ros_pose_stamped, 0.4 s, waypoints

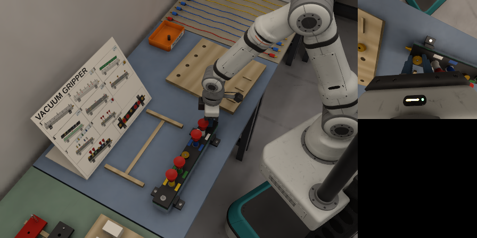R 364 267 80, 0 0 -100, -82 58 0, 24. Base. Camera -238 788 1177, 49 -32 -81, -54 -84 0
pose: {position: {x: 0.3641, y: 0.2667, z: 0.0802}, orientation: {x: -0.459, y: 0.888, z: 0.001, w: 0.000}}
gripper: {position: 0.0240}
base: {forward: 0.0000, left: 0.0000, turn_left: 0.000}

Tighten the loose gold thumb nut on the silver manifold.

pose: {position: {x: 0.3639, y: 0.2670, z: 0.0799}, orientation: {x: -0.500, y: 0.866, z: 0.001, w: 0.000}}
gripper: {position: 0.0390}
base: {forward: 0.0009, left: 0.0000, turn_left: 0.000}
